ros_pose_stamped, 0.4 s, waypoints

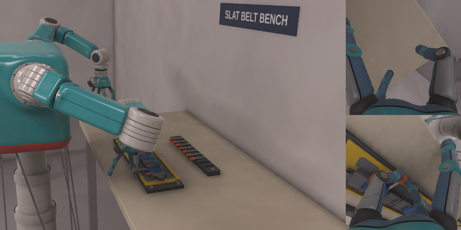R 320 -200 28, 6 1 -100, 0 100 1, 7, tips 0 -10 123, 81 0 119, 0 10 123, -83 0 118. L 325 399 106, 1 0 -100, -100 -1 -1, 62, tips 0 37 123, 97 0 108, 0 -38 123, -96 0 108. Base. Camera 8 -1377 586, 34 90 -29, 94 -35 3
right_pose: {position: {x: 0.3200, y: -0.1998, z: 0.0282}, orientation: {x: 0.001, y: 1.000, z: 0.003, w: 0.031}}
right_gripper: {position: 0.0066}
right_thumb: {thumb_x: 0.0000, thumb_y: -0.0097, thumb_z: 0.1230}
right_index: {index_x: 0.0813, index_y: 0.0000, index_z: 0.1192}
right_middle: {middle_x: 0.0000, middle_y: 0.0103, middle_z: 0.1229}
right_ring: {ring_x: -0.0827, ring_y: 0.0000, ring_z: 0.1176}
left_pose: {position: {x: 0.3251, y: 0.3988, z: 0.1058}, orientation: {x: -0.712, y: 0.702, z: -0.003, w: 0.003}}
left_gripper: {position: 0.0618}
left_thumb: {thumb_x: 0.0000, thumb_y: 0.0375, thumb_z: 0.1228}
left_index: {index_x: 0.0966, index_y: 0.0000, index_z: 0.1081}
left_middle: {middle_x: 0.0000, middle_y: -0.0378, middle_z: 0.1231}
left_ring: {ring_x: -0.0964, ring_y: 0.0000, ring_z: 0.1081}
base: {forward: 0.0000, left: 0.0000, turn_left: 0.000}

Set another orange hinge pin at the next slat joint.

right_pose: {position: {x: 0.3234, y: -0.2003, z: 0.0273}, orientation: {x: 0.000, y: 1.000, z: 0.003, w: 0.028}}
right_gripper: {position: 0.0000}
right_thumb: {thumb_x: 0.0000, thumb_y: -0.0003, thumb_z: 0.1181}
right_index: {index_x: 0.0762, index_y: 0.0000, index_z: 0.1218}
right_middle: {middle_x: 0.0000, middle_y: -0.0023, middle_z: 0.1165}
right_ring: {ring_x: -0.0782, ring_y: 0.0000, ring_z: 0.1200}
left_pose: {position: {x: 0.3252, y: 0.3988, z: 0.1057}, orientation: {x: -0.712, y: 0.702, z: -0.002, w: 0.003}}
left_index: {index_x: 0.0969, index_y: 0.0000, index_z: 0.1085}
left_middle: {middle_x: 0.0000, middle_y: -0.0382, middle_z: 0.1231}
left_ring: {ring_x: -0.0969, ring_y: 0.0000, ring_z: 0.1077}
